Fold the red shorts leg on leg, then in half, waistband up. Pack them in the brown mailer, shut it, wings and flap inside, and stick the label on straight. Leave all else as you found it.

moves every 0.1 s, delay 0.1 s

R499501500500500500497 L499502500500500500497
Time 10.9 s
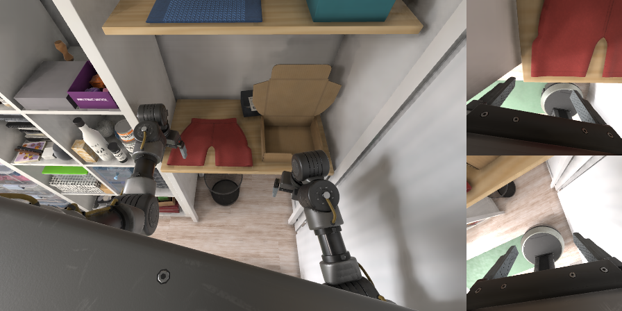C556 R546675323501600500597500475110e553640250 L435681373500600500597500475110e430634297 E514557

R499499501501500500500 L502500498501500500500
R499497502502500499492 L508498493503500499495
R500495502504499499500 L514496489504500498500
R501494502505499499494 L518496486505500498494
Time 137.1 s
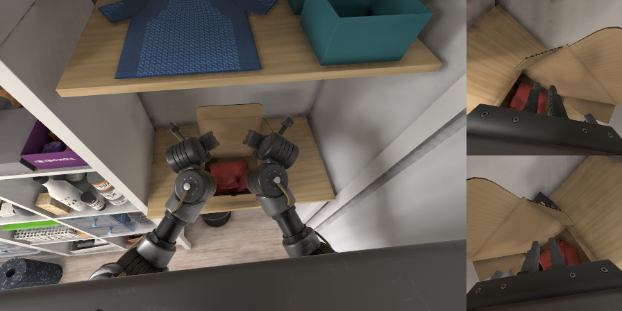C558 R518650361483573566588541477019e547639259 L478650359511573567585458532018e448637256 E494557

R500495494503495494500 L497499492503506507500
R500494493503494493503 L497498493503507508500
R500494492503493493500 L496498492503507508500
R500493493504493492500 L496498491503507508497
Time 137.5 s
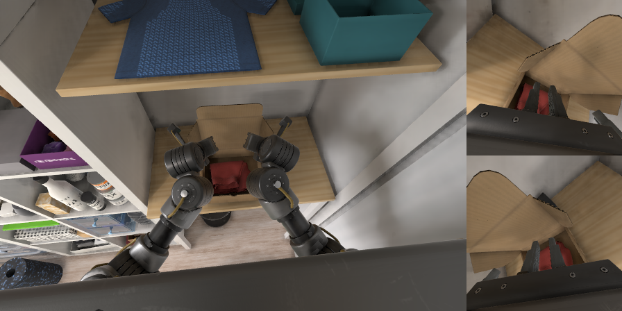C558 R518649360484572568593534487020e553640261 L477651356510572569591466522018e442638256 E494557

R499493493504493492500 L497499490503508509500
R500492493504492491500 L497498491504509510500
R500492492504492491500 L496498491504509510500
R499491492504492491503 L495499491504509511500
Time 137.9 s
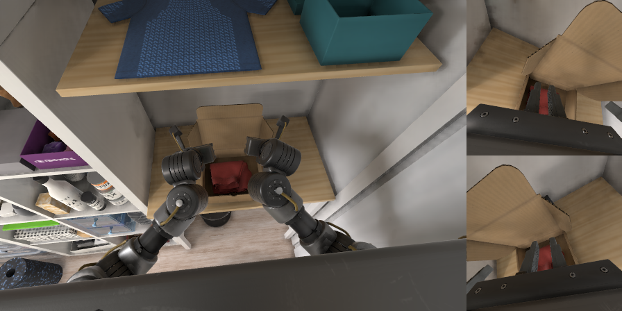C558 R519647358485570570598522499022e561639265 L475651354509570571597478509015e435639255 E494557

R499490492504491490500 L496498491504509511500
R499490492505490489500 L496498491504510512497
R499490493505491489500e498497510 L495498492504511512500
R499489493505491489503e490498505 L495498492504511512500
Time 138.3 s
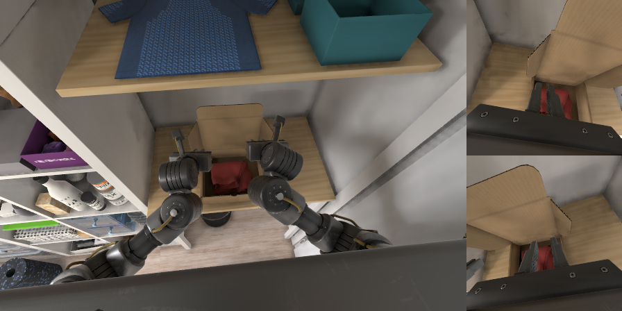C558 R519645356485567573599507514025e567638271 L472651351508567574600495494012e427638255 E494557

R498489493505490489500e487499500 L495498493505511512500
R499489494505490488500e488501498 L494498495505511513500
R499490495505490488500e489500498 L494499495505511513500
R499490495505490488503e491500499 L494499496505511513497
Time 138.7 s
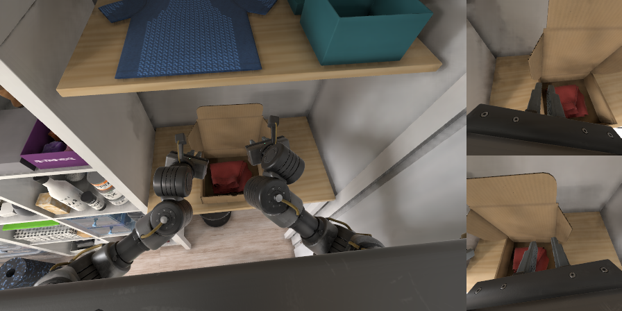C558 R519641355485564575595489528028e563638269 L469651350509564577596514477012e419638254 E494557

R499489496505490488500e493499502 L494500495504512513500
R499488496505489488500e494499501 L493499496505512513496
R499488497506489487500e494500500 L491499496505512514500
R498489497506490489500e493499500 L492500496504511513500
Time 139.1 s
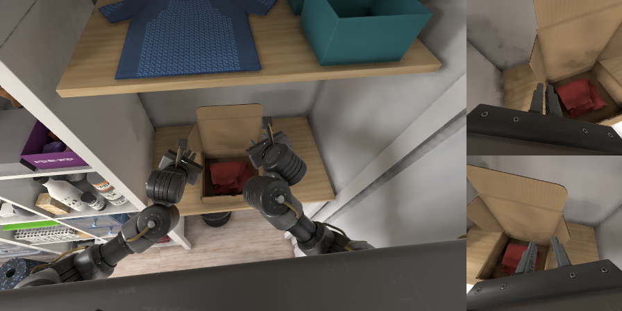C558 R519638354484562577586470541031e559639265 L465652349510560579586534463006e409636253 E494557

R498491497503494493500e496499504 L496499497503507508500
R499495497501498497503e500497508
Re502498509
hold
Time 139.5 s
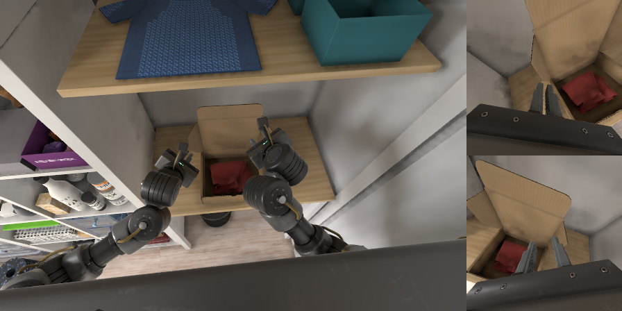C558 R519636355484560579580461546034e557640263 L463652349511559580579544457006e404634252 E494557

hold
hold
hold
hold
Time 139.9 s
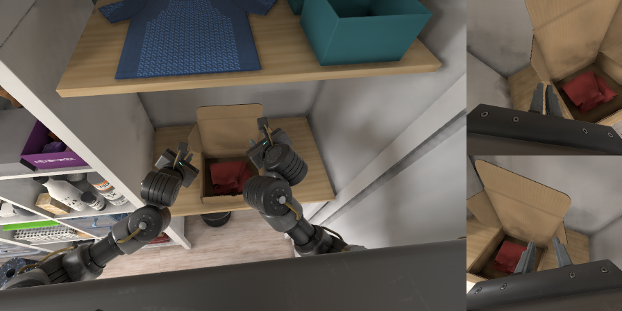C558 R519636355484560579580461546034e557640263 L463652349511559580579544457006e404634252 E494557

R500497497
R500497496 L502500498
hold
L501500497
hold
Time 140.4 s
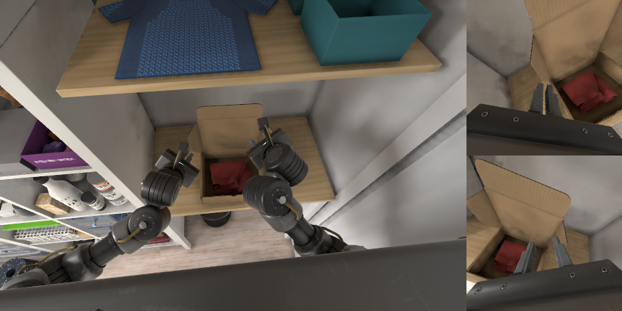C558 R519636354484560579580461546034e556640263 L463652349511559580579544457006e404634252 E494557

hold
R498495497501498497500 L500499497502502503500
R497493497502496494503e489497508 L498499497503505506500
R495492498503495492500e482497505 L497500497503507508500
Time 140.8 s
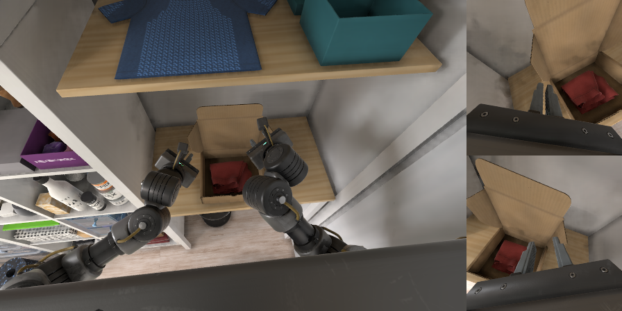C558 R519636354484560579579460547034e556639263 L463652349511558581578545457006e403634252 E494557

R495492497502496492504e484498506 L496500497503508509504
R497494497502497495500e492497508 L496500498504509510504
R499496498e500498508 L497500499504509510504
R501498498500500500500e503498509 L499500498502506507504
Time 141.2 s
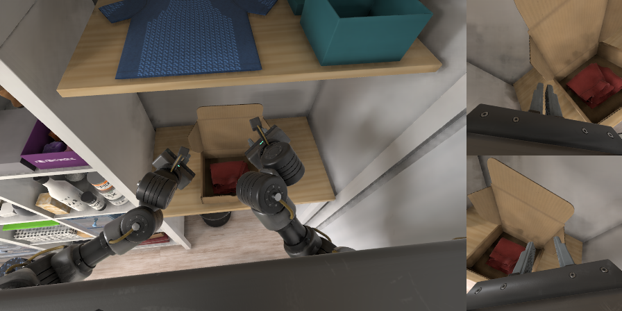C558 R518634354485559579571451550038e549639262 L461652349513556582564559450010e397631253 E494557

L501499497501502503497
hold
hold
hold
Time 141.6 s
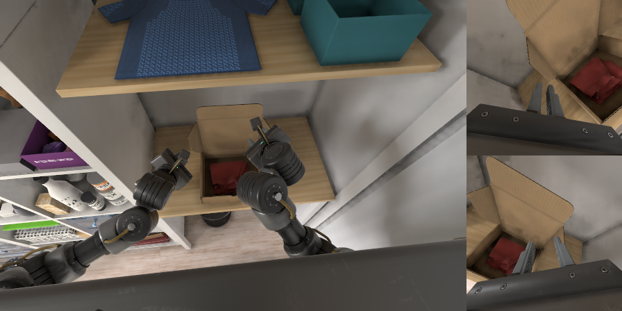C558 R518634354485559579571451550038e549639262 L460652349514555582559562449008e395631253 E494557

hold
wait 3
L502500497
hold
L502500497
